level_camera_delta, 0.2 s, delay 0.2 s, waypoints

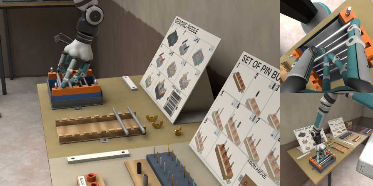R -260 509 1607, -37 93 -8, 90 38 22, 8, tips 0 -12 146, 95 -31 143, 6 9 146, -7 10 146, -92 -31 144. Base. Camera 578, 0 33 94, 100 1 0

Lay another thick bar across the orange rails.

R500501500501500500501t500499500i501500500m500501500r500501500l501501500 B500501500
